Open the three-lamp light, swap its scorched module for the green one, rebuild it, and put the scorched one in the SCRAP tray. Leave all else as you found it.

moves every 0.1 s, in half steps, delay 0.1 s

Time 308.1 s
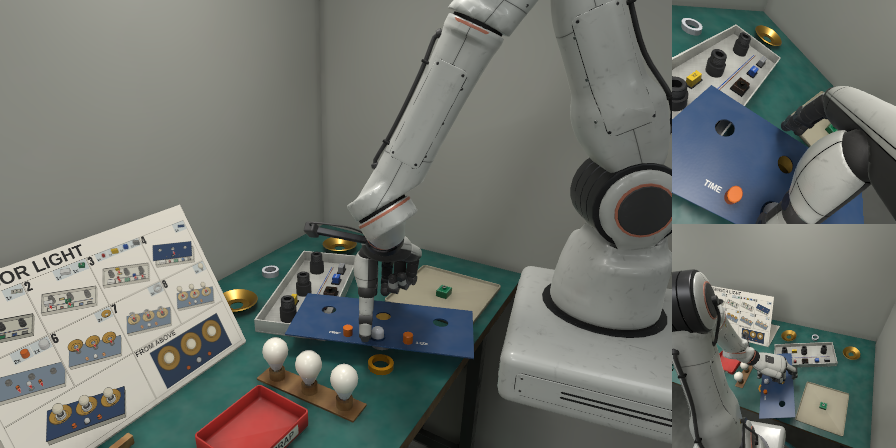C522 R515630464496600501521500598136t521484675i533642679m508650678r486557594l470555586e568477425

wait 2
R499482502t500511502i501500499m500495500
R493464506t500517502i501494499m500489500
R481454516t500516501i501494499m501488500
R464454529499500497500t500512500i500496498m501488500
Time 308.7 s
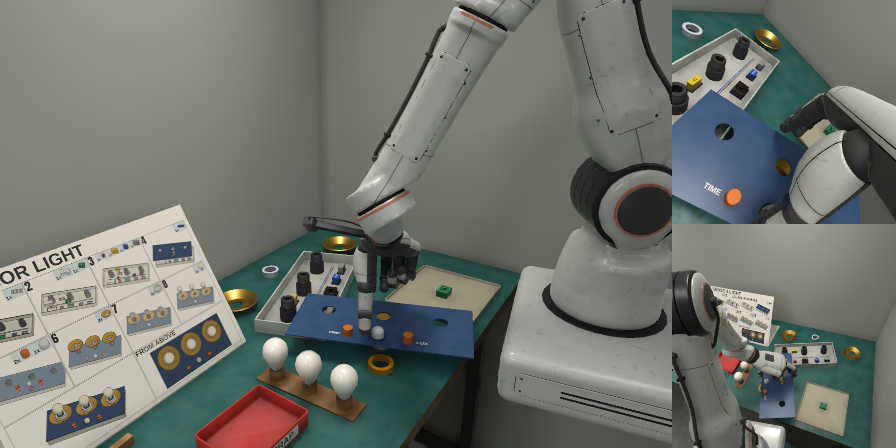C522 R515626465496600501521500598126t522494677i533639680m508644678r486557594l470556585e571475425

R452466538499502497500t500511500i500494499m500488500
R442482547t500514500i500490500m500488500
R440492555t500513500i500489500m500488500
R447498560501500498500t500510500i500489500m500488500
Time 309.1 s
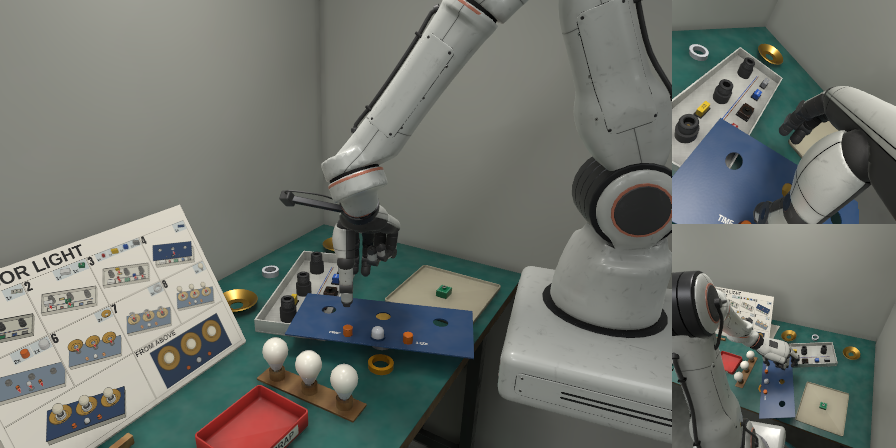C522 R504619473498600500522500598096t522511677i534629678m509628678r486557594l470556585e570476427

R461500568t500509500i500489500m500488500
R477500577t500508500i500489500m500488500
R495498580502500501500t500508500i500488500m500488500
R506500580t500508500i500488500m500489500
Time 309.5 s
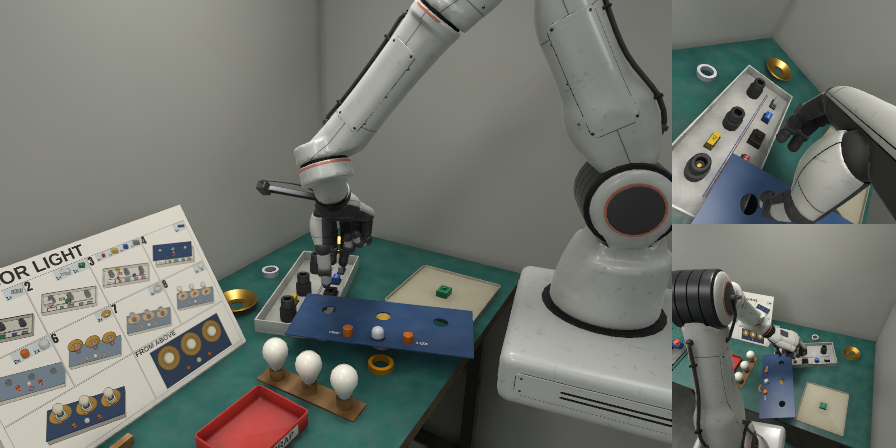C522 R495619487499600500522501598068t522524677i534614678m509612678r486557594l470556585e562480433

R514514577502502501500t500502500i500494500m500495500
R515528569t500502500i500494500m500496500
R512542550i500498500m500499500
R509550532t500509498i500494499m500495499r500501497l500500498
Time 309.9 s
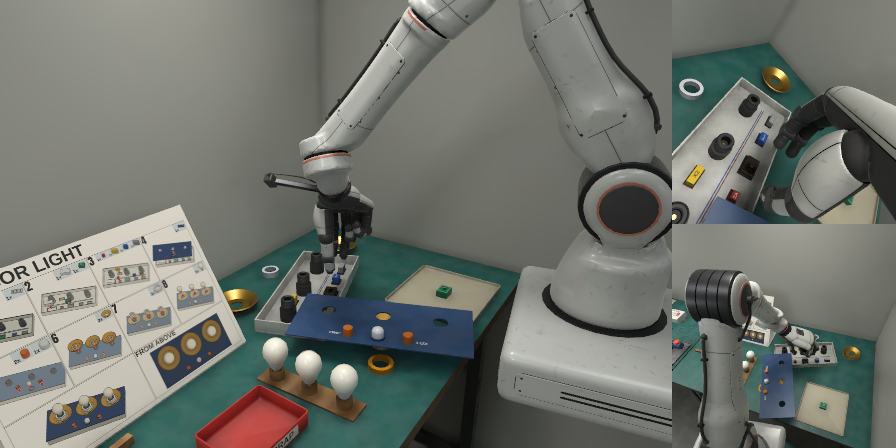C522 R497622504500600499523501597052t522530677i534603678m509602678r486557594l470556585e560483441

R505546515503500499500t500502500i500498500m500499500r500501500l501500500
R502534505t500508499i499495499m500495499r500500498l500500498
R503518499t500497501i500501501m500502501r500500501l500500501
Ri500502500r500500501
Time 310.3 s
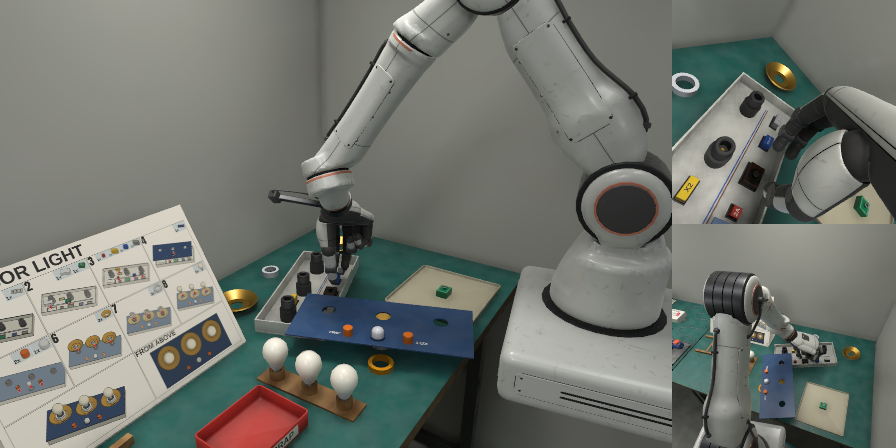C522 R498632509500600499523500597043t522535676i533599678m509599677r486557593l470556584e554488445

R503498499
Rm500501500
hold
hold
R492508499
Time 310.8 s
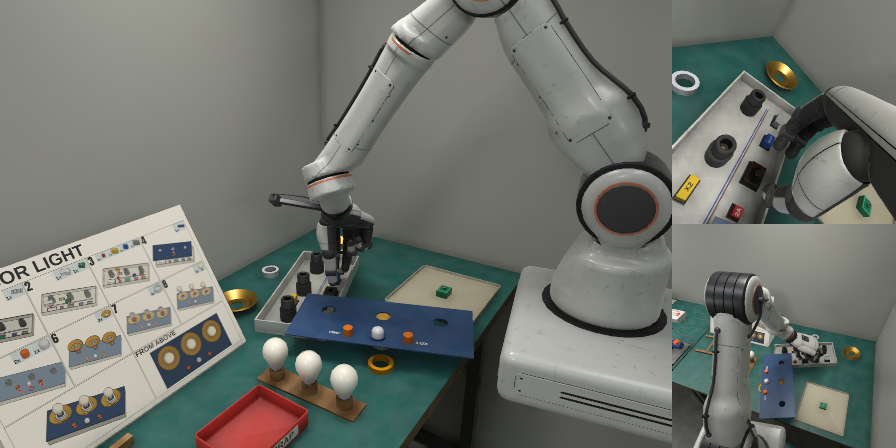C522 R498633509500600500523500597047t522532677i533601678m509601678r486557594l469556585e553488446

R481520499
R481528499
R487528499
R496528500
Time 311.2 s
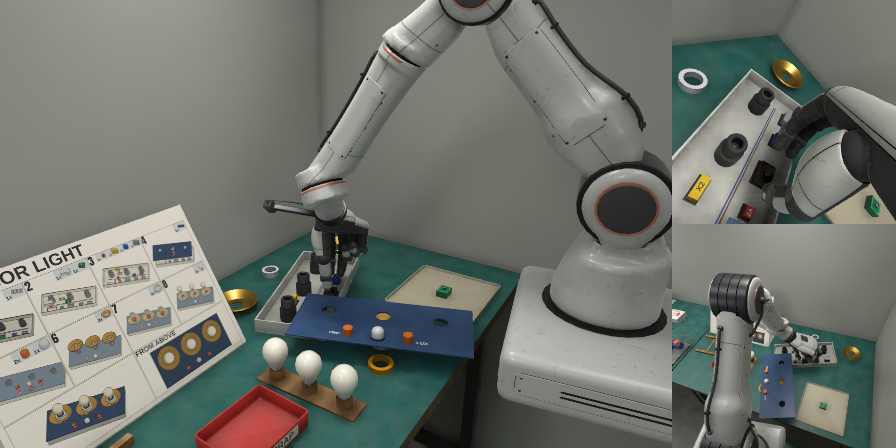C522 R495637509501600500523500597047t522532677i533601678m509601678r486557594l469556585e549491447

R500526500
R503520499
R501514498
R502508501
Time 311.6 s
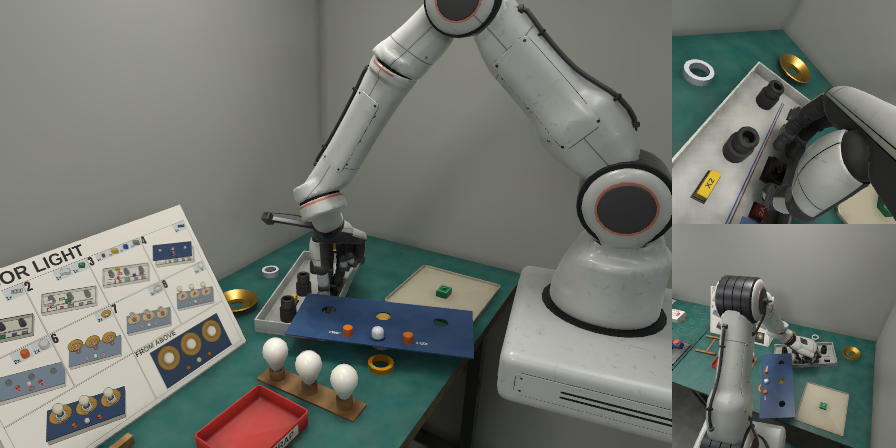C522 R494643509500600500523500597047t522532677i533601678m509601678r486557594l469556585e546494448

R502502501
hold
Rt500504500i500498500m500497500
Rt500506500i500496500m500495500
Rt500506500i500496500m500495500
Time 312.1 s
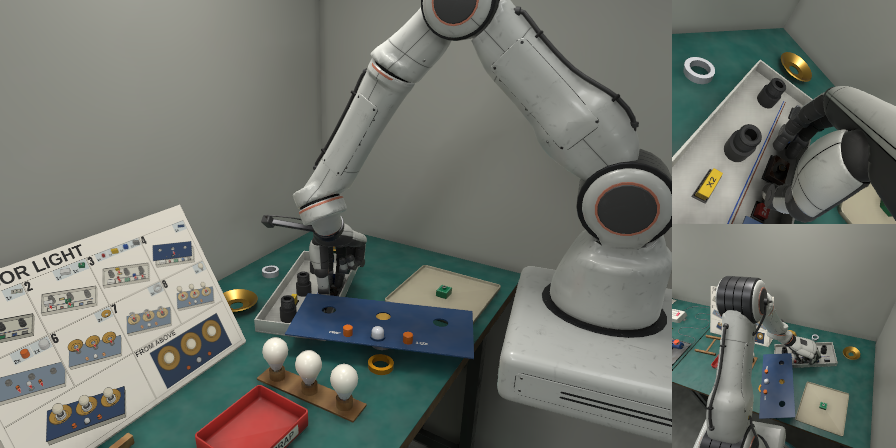C522 R494644509500600500523500597046t522533677i533600678m509600678r486557594l469556585e545495449

Rt500505500i500496500m500495500
Rt499504500i500496500m500495500
Rt499505500i500496500m500495500
Rt500501500i500496500m500495500
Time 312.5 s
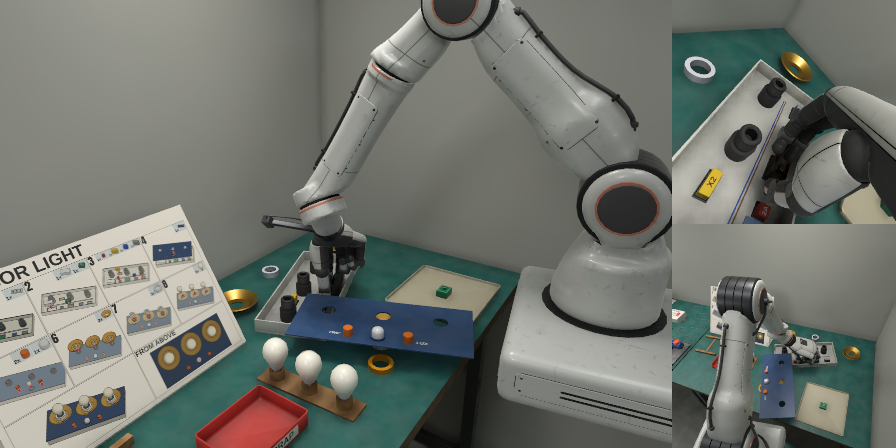C522 R494644509500600500523500597033t522540677i533595678m509593678r486557594l469556585e545495449

Ri500496500m500499500
Rt500500499i500496500
Ri500499500m500501499
Rt500508498i500499499m500496498r500500499l501500499
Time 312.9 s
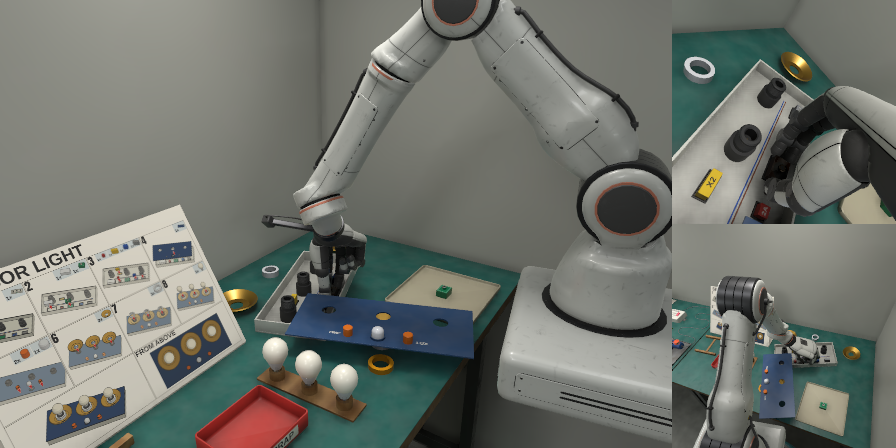C522 R494644509500600500523500597030t521539677i534590678m509591678r486557594l469556585e545495449

Rt501514497i499496499m500493498r500500496l501500496
Rt501517496i499493498m500491498
Rr500500496l501501496
Rr500500496l501501496
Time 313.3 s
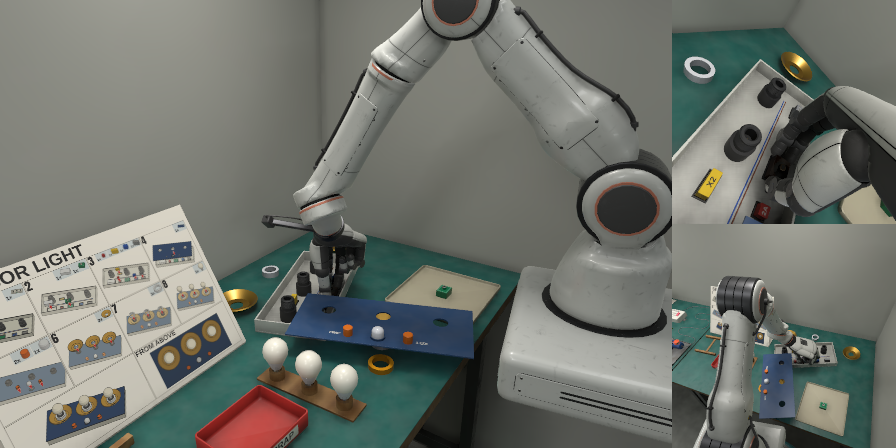C522 R494644509500600500523500597027t522542676i533590678m509590678r486557590l470556581e545495449

Rm499492497r500500496
Rr500501496l500501497
Rr500501496l500501497
R503492499
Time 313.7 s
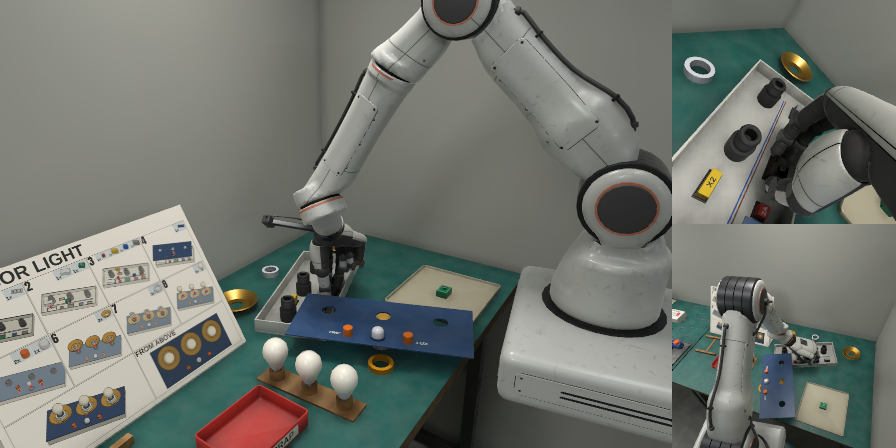C522 R494644509500600500523500597027t522542676i534590678m509590678r486558585l470557577e545495449

R503484499r499501496l500501497
R503476499
R503470499
R512454503500506500500r500502499l500501499
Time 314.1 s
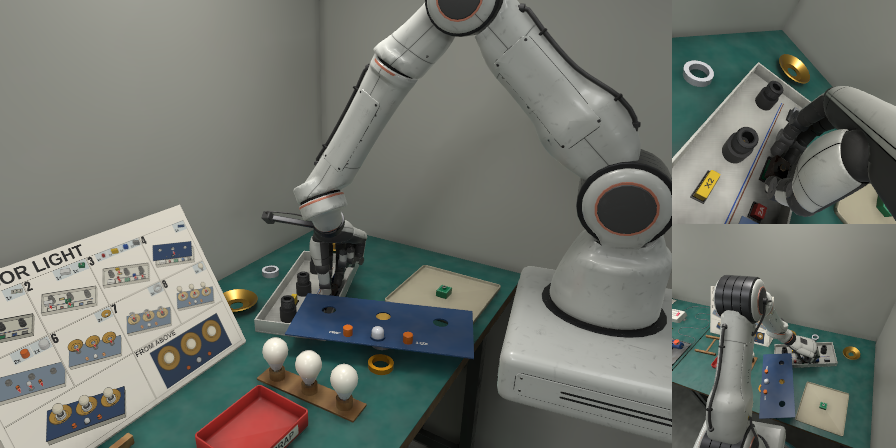C522 R494641509500600500523500597027t522542676i534590678m509590678r486558581l469559574e547493448

R526444506500512500500
R552450511500518500500
R574468515500522500500r499502499
R581492518500522500500
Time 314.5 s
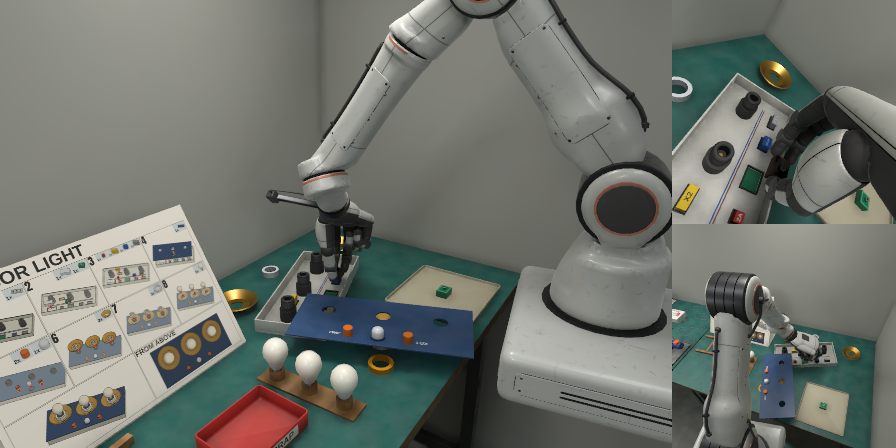C522 R500631510500600501531499595027t522542676i534590678m509590678r486560580l469560573e554487446

R576508516500520500500
R557524513498516499500
R540532508501514498500
R522532505501508498500
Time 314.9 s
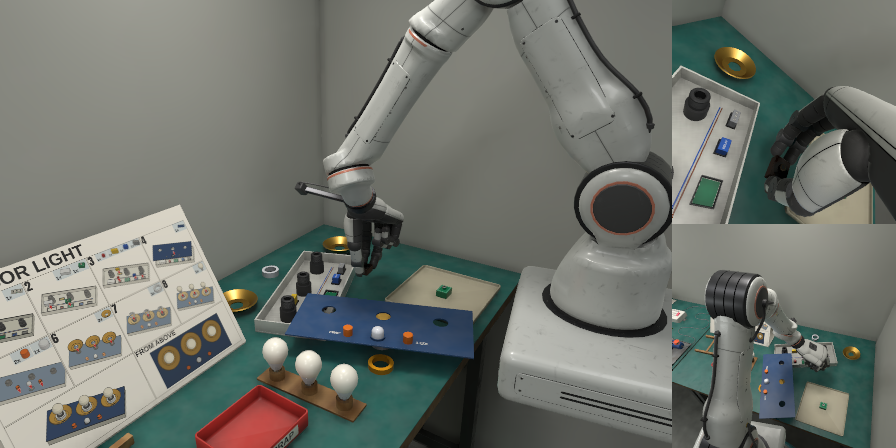C522 R515632514499600500544501590027t522542676i534590678m509590678r485561579l469560573e559485448

R510524502501504498500
R504512500
R503504499500502500500
hold
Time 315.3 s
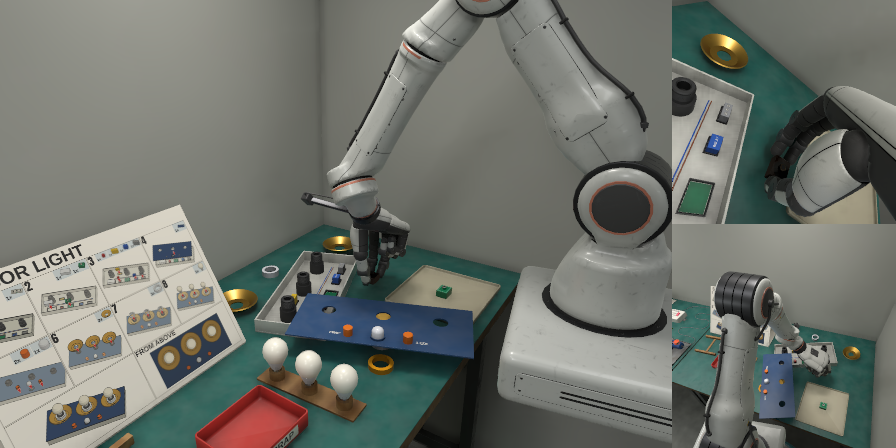C522 R518637514500600500548500588027t522542676i534590678m509590678r485561579l469560573e556488450

hold
R498510499502500496500
R496522500503500493500
R496526500
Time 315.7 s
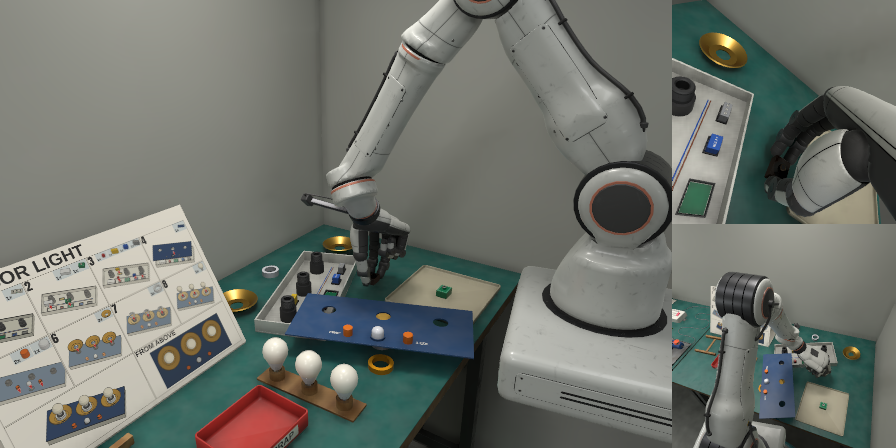C522 R518638514501600500549499587027t522542676i534590678m509590678r485561579l469560573e555489451

R500524500
R501522498
R501516498
R503508499
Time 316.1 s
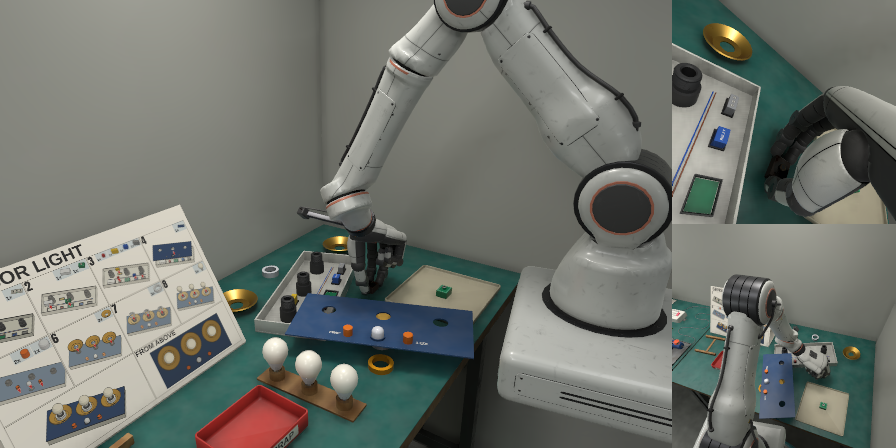C522 R517644515503600501549497587027t522542676i534590678m509590678r485561579l469560573e550493453

hold
hold
R503500499t500507498i499497499m500496498
R503498499t499500500i500499500m500499500
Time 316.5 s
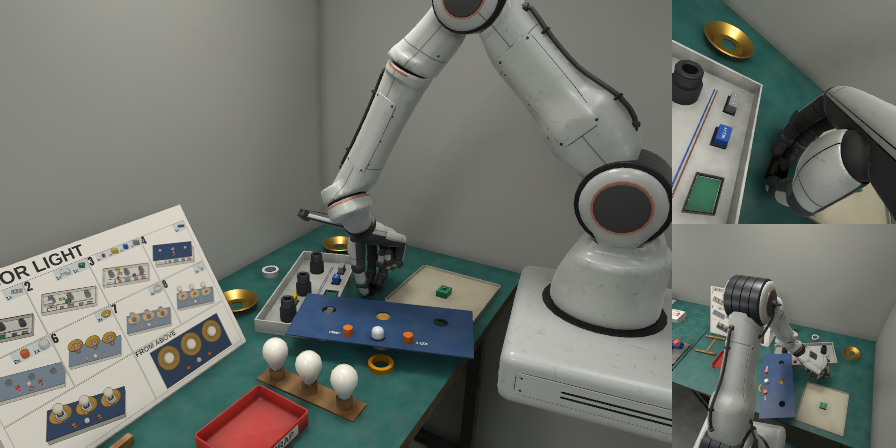C522 R517645514503600501549498587027t521542676i534590678m509590678r485561579l469560573e550493453

Rt500499500i500501500m500501500
Rt500499500i500502500m500502500
Rt500498500i500502500m500502500
Rt500497500i500503500m500503500
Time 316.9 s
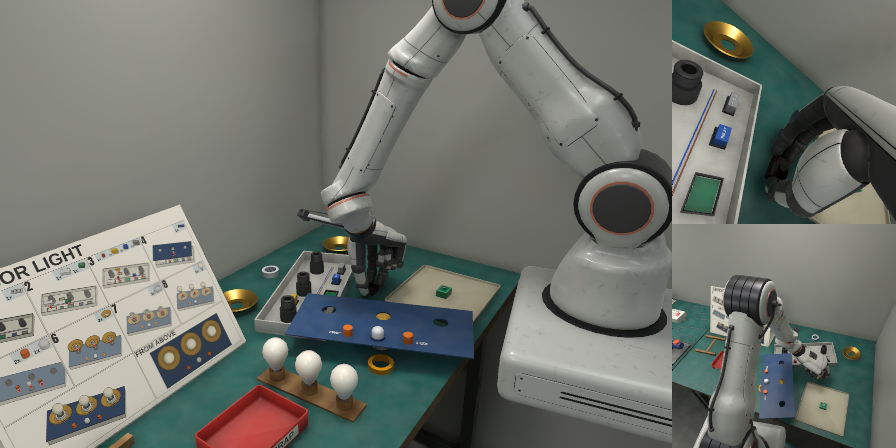C522 R517645515503600501549498587031t521540676i533592678m509592678r485561579l469560573e550493453

Rt500491500i500508500m500509500r500497504l501497503
Rt500490500i500507500m500508500r501496505l500498504
Rt500490500r500498508l501497508
R500494500r500499506l501499505
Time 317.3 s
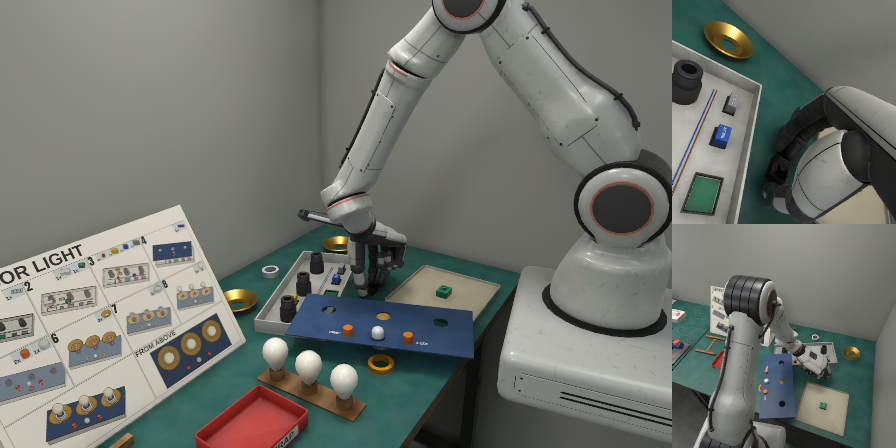C522 R517645514503600501549497587047t521532676i533600678m509601678r486558584l469557576e550493453

R500470500
R505444498t500502500r500500503l501500502
R530440495t500504500r500500503l500500502
R555452492500502500500t500504500r500500503l500500502
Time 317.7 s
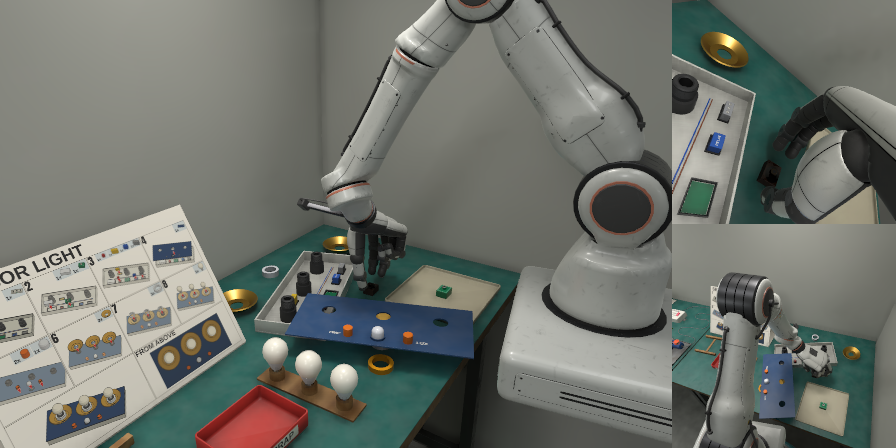C522 R518637514503600501549497587051t521529676i534600678m509601678r486557590l470556581e554490451

R576470490499506502500r500500503l500500502
R590484487499506502500l501500502
R597492486499506502500
R594494487499506502500l501499501
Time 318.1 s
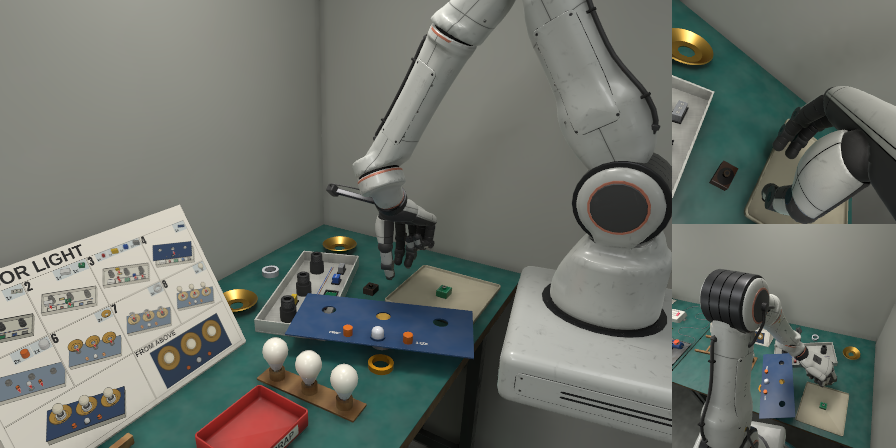C522 R535631512501600501552499586048t521532676i534600678m509601678r486557593l470556584e565482447

R587494488500506500500
R579494487500506500500
R567496491
R555496492500504500500
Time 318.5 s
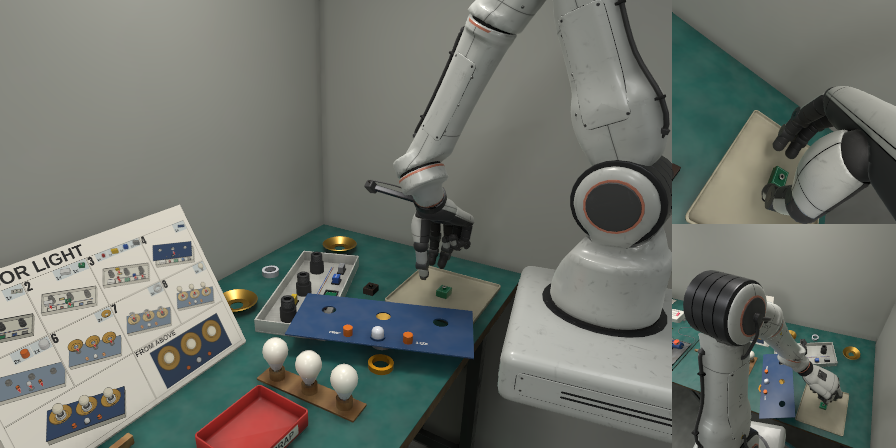C522 R553630509499600500555500584048t521532676i534600678m509601678r486557594l470555585e576477444

R542496493
R530498495
hold
R504500500
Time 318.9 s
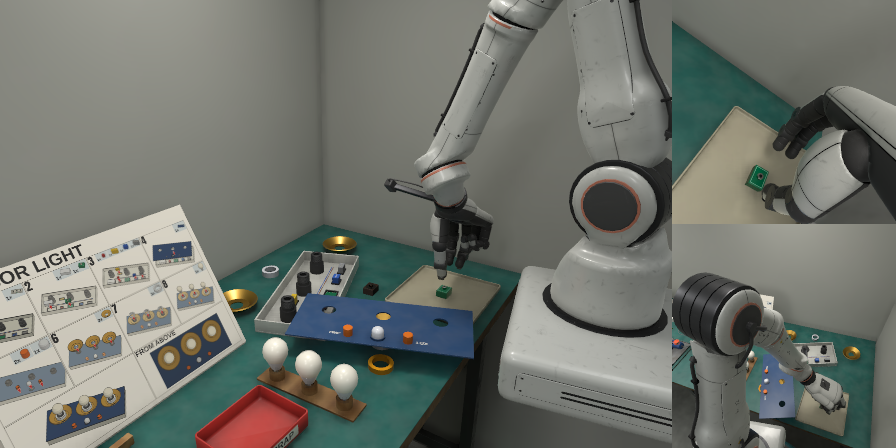C522 R561630508499600500556500583048t521532676i534600678m509601678r486557594l470555585e582475441

hold
hold
R493516501
R488532502
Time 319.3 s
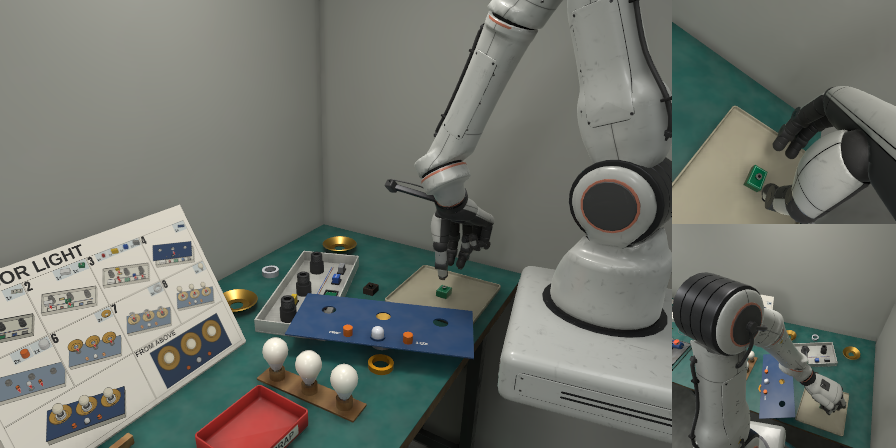C522 R561630508500600500556500583048t521532676i534600678m509601678r486557594l470555585e582475442

R490540502
R495538502
R497532501
R498528499
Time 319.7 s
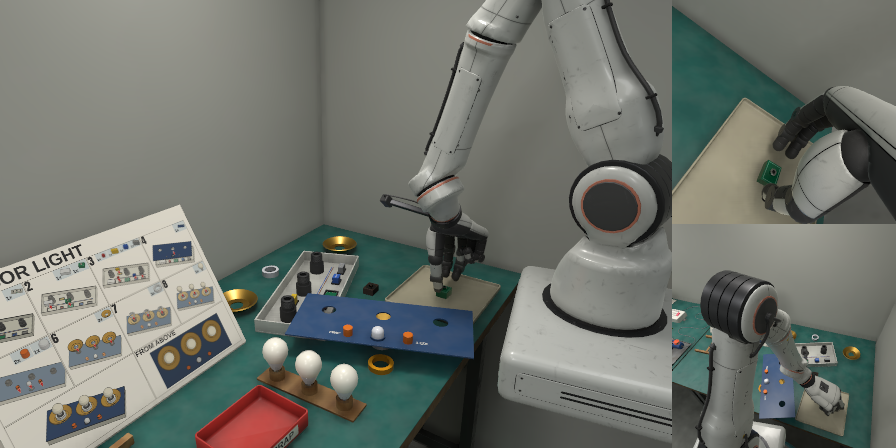C522 R559639509500600500556500583048t521532676i534600678m509601678r486557594l470555585e574479449

R501522498
R503516499
R503508499
hold
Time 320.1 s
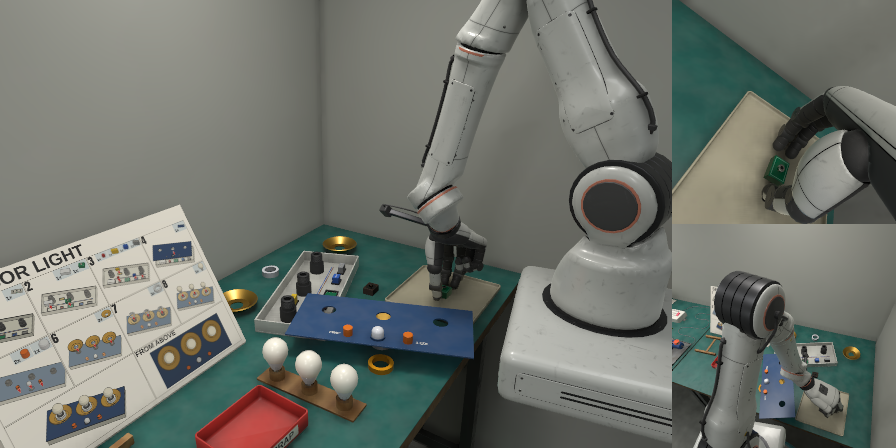C522 R559643509500600500556500583048t521532676i534600678m509601678r486557594l470555585e570482453

R500498500
Rt500502500i500497500m500496499
Rt500504500i500495500m500494499
Rt500504500i500495500
Rt500504500i500495500m500495500
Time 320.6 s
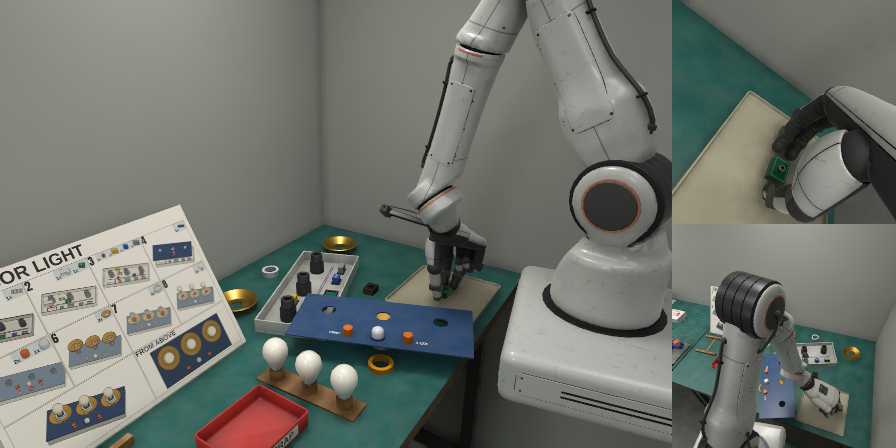C522 R559643509500600500556500583039t521535676i534596678m509596677r486557594l470555585e570482453

Rt500503500i500495500m500496500
Rt500503500i500495500m500496500
Rt500504500i500495500m500496500
Rt500504500i500495500m500496500
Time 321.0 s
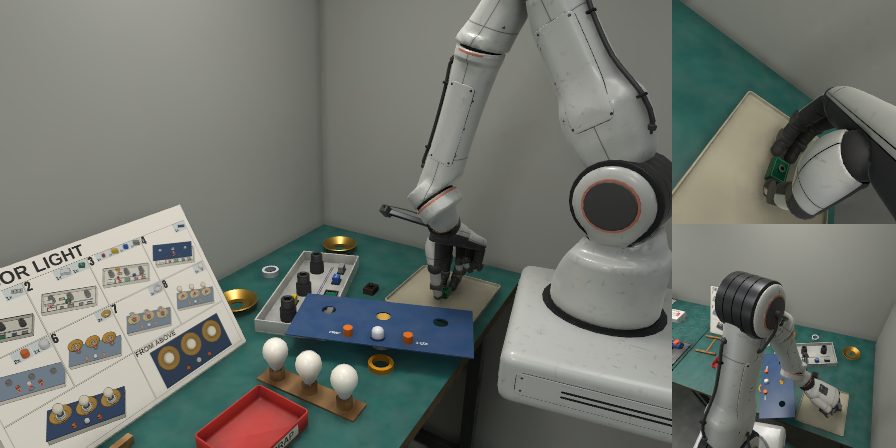C522 R559643509500600500556500583032t522538676i534590678m509591678r486557594l470555585e570482453

Rt500499500i500499500m500496500
Rt500503499i500498499m500499499
Rt500510498i499496499m500498499r500500497l500501497
Rt501516496i499494498m500496498r500500496l501500496
Ri499493498m500494498r500500496l501501496
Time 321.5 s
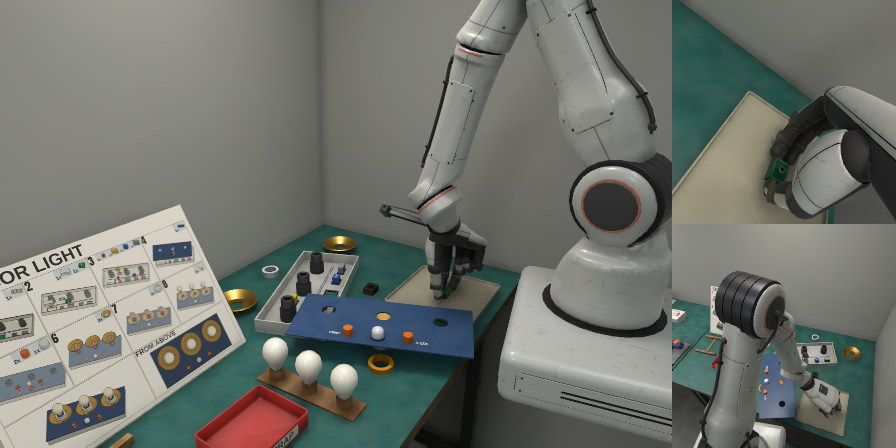C522 R559643509500600500556500583029t521539676i534588678m509590678r486557593l470555584e570482453

Rt501515497i499492498m500493498r500500496l501501496
Rt501514497r500500496
Rr500501496l500501497
Rr500501496l500501497
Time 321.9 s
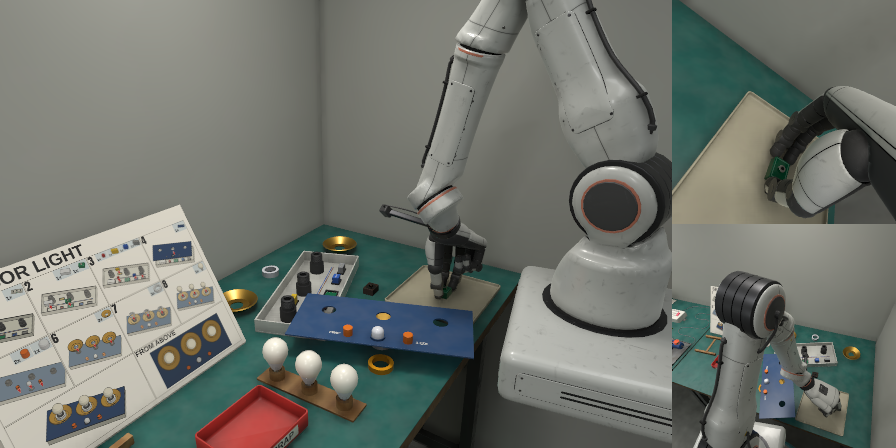C522 R559643509500600500556500583027t521541676i534588678m509589678r486557587l470557578e570482453

hold
R501492498r500501496l500501497
R501484498
R500478500
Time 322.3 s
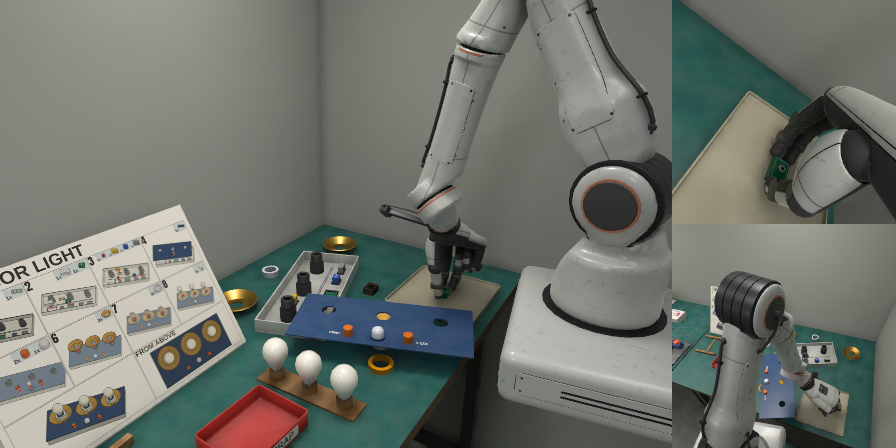C522 R559643509500600500556500583027t521541676i534588678m509589678r486558583l470558575e570482452

R498472499500498500500m499493497r499502498l500501498
R477464499500494500500
R449462498500492500500
R423474498498488499500
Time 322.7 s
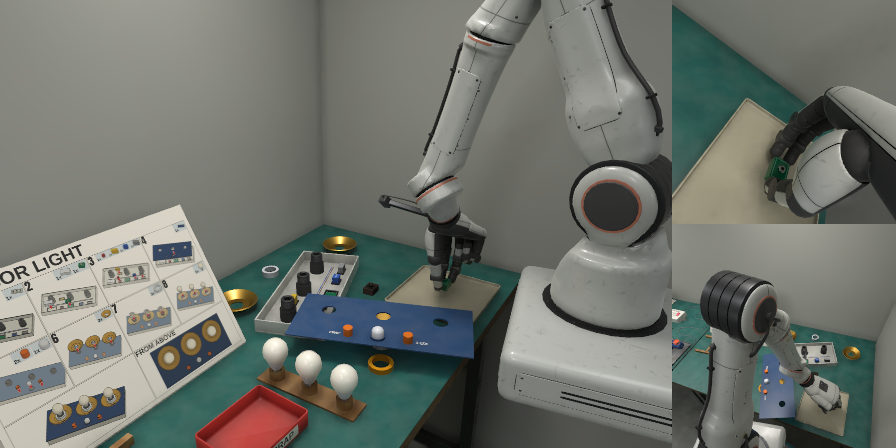C522 R556636509500600501554500584027t521540676i534588678m509589678r486560580l469559572e574478446

R406488498498484499500
R399496497500480500500
R397498498499480502500
R399498497499480502500
